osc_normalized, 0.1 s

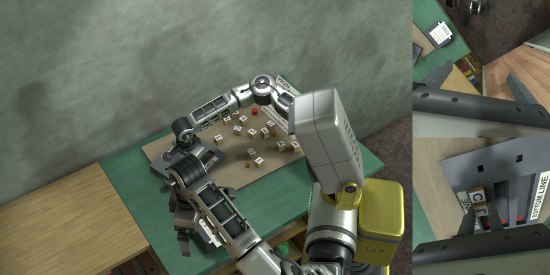R 516 -263 64, -8 -16 -98, 89 -45 0, 25. L 372 233 448, 0 0 -100, 0 100 0, 110. Base. Camera 160 836 1453, 18 -65 -74, -97 -23 -4

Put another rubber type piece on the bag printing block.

[-0.001, 0.006, -0.019, 0.000, 0.000, 0.000, 1.00, 0.000, 0.000, 0.000, 0.000, 0.000, 0.000, -1.00, 0.000, 0.000, 0.000]
